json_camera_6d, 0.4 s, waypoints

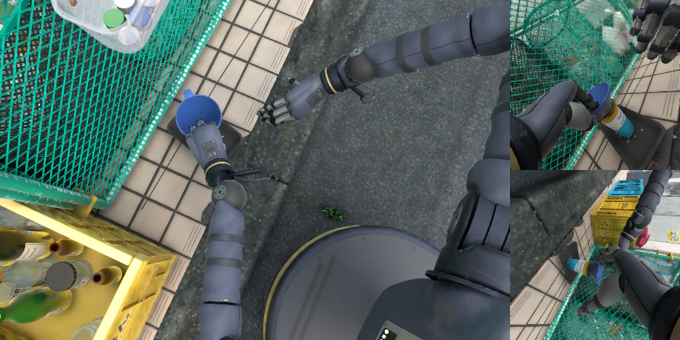R 57 -172 909, -66 -26 71, -48 87 -13, 96, tips 15 -11 123, 21 104 125, 4 105 125, -13 105 122, -28 103 103. L -117 -92 927, -23 -25 94, 29 90 31, 1, tips 15 -35 124, 21 -51 126, 4 -52 123, -13 -51 122, -28 -51 109. Camera 1058, 0 -19 -98
{"right": {"position": [0.057, -0.172, 0.909], "rotation": [0.579, 0.428, 0.694, -0.484, 0.865, -0.131], "gripper": 0.096, "thumb": [0.015, -0.011, 0.123], "index": [0.021, 0.104, 0.125], "middle": [0.004, 0.105, 0.125], "ring": [-0.013, 0.105, 0.122], "little": [-0.028, 0.103, 0.103]}, "left": {"position": [-0.117, -0.092, 0.927], "rotation": [0.927, -0.349, 0.137, 0.294, 0.903, 0.315], "gripper": 0.001, "thumb": [0.015, -0.035, 0.124], "index": [0.021, -0.051, 0.126], "middle": [0.004, -0.052, 0.123], "ring": [-0.013, -0.051, 0.122], "little": [-0.028, -0.051, 0.109]}}

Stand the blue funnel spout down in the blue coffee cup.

{"right": {"position": [0.056, -0.172, 0.909], "rotation": [0.578, 0.428, 0.694, -0.484, 0.865, -0.131], "gripper": 0.096, "thumb": [0.015, -0.010, 0.123], "index": [0.021, 0.104, 0.125], "middle": [0.004, 0.105, 0.125], "ring": [-0.012, 0.105, 0.122], "little": [-0.028, 0.103, 0.103]}, "left": {"position": [-0.117, -0.091, 0.930], "rotation": [0.927, -0.349, 0.138, 0.293, 0.903, 0.315], "gripper": 0.000, "thumb": [0.015, -0.043, 0.121], "index": [0.021, -0.050, 0.125], "middle": [0.004, -0.052, 0.123], "ring": [-0.013, -0.049, 0.121], "little": [-0.028, -0.051, 0.109]}}
